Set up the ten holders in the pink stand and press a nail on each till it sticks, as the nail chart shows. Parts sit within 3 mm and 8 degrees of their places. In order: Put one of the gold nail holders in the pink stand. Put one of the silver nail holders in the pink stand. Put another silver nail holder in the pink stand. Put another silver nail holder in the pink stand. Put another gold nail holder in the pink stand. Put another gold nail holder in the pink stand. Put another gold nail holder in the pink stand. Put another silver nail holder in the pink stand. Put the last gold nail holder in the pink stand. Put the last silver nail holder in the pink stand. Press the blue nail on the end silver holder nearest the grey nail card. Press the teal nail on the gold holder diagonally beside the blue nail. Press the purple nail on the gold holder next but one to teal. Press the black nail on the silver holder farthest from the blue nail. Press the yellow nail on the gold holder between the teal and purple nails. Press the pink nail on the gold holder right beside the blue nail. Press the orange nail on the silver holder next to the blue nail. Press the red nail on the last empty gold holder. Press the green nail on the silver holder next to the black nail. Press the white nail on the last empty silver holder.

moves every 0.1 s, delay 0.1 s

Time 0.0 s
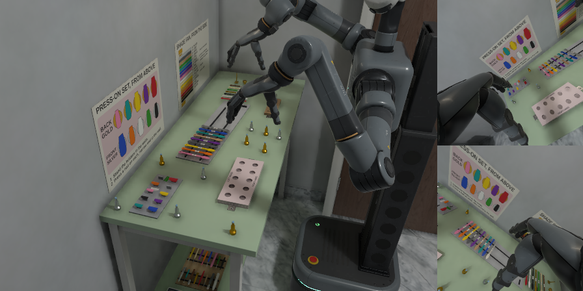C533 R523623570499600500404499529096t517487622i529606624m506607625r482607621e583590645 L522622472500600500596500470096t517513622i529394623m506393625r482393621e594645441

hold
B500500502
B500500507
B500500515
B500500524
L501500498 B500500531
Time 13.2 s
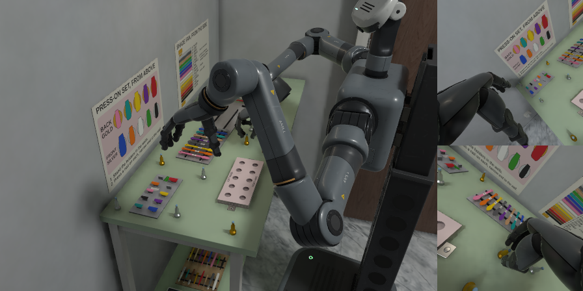C533 R525690561500600500407500536022t517527624i525566625m506566624r487540567e596619625 L484622437500600500589500455096t517513622i529394623m506393625r482393621e550645395

R500508500
hold
hold
hold
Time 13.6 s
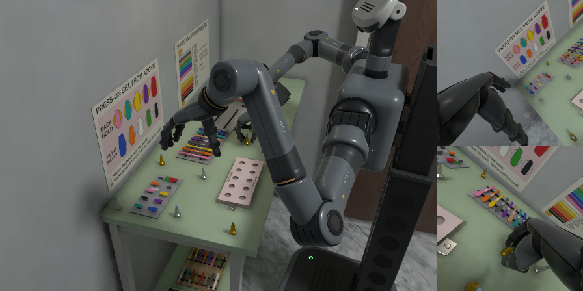C533 R525693561500600500407500536022t517527624i525566625m506566624r487540567e596621625 L484622437500600500589500455096t517513622i529394623m506393625r482393621e550645395

hold
Rt500507500i500495500m500496500
hold
Rt500506500i499494500m500496501
Rt500506500i499494500m500495501
Rt500505500i499494500m500495500
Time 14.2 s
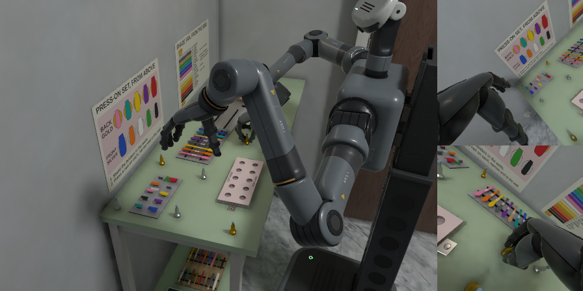C533 R525693561500600500407500536010t517534624i525560625m506561625r487540567e596621625 L484622437500600500589500455096t517513622i529394623m506393625r482393621e550645395

Rt500506499i499494499m500494499
Rt500501499i500499499m500494499
Rt500504499i500497499m500499499
Rt501509498i500496499m500498499r500500498
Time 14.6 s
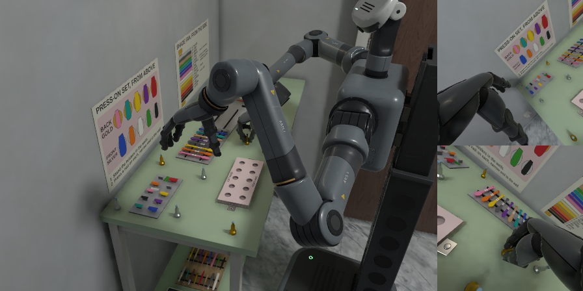C533 R525693561500600500407500536005t516535624i524557625m506556625r487540567e596621625 L484622437500600500589500455096t517513622i529394623m506393625r482393621e550645395

Rt501511497i500495499r500500497
Rm500497498r500500497
Ri500494498m500496498r500500497
R500499500t501508497r500500497
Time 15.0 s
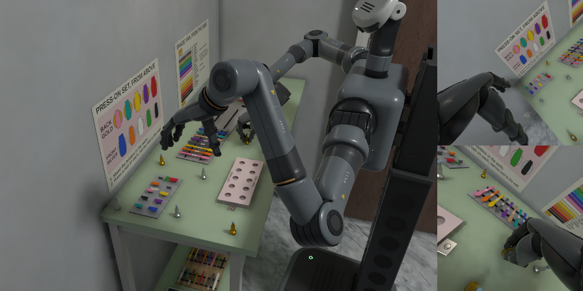C533 R525693561500600500407500536003t516538624i524557625m506557625r487540564e596621625 L484622437500600500589500455096t517513622i529394623m506393625r482393621e550645395

R500496500r500500497
R500491500
R500485500r500500497
R500477500
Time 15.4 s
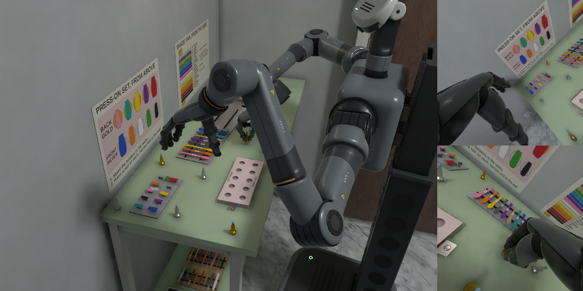C533 R525691560500600500407500536003t516537624i524557625m506557625r487540561e596620625 L484622437500600500589500455096t517513622i529394623m506393625r482393621e550645395

R499468499
R496463496r500501499
R492463492500500499500
R482469483
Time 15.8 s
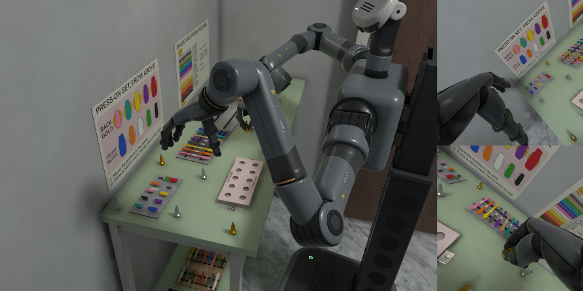C533 R524676559500600500407500536003t516537624i524557625m506557625r487541558e597614625 L484622437500600500589500455096t517513622i529394623m506393625r482393621e550645395

R470479470t502509497r500501499
R468489456
R475496445r500501499
R493501443t502510497m500495498r500501499
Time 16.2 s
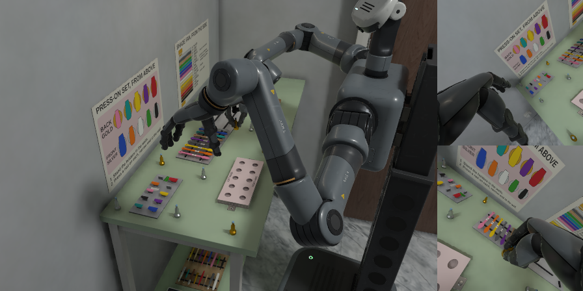C533 R512669544501600500407501536003t516538623i524557625m506557625r487542557e582611616 L484622437500600500589500455096t517513622i529394623m506393625r482393621e550645395

R514505450t502511497i499493498
R523511464
R518518478
R510523489
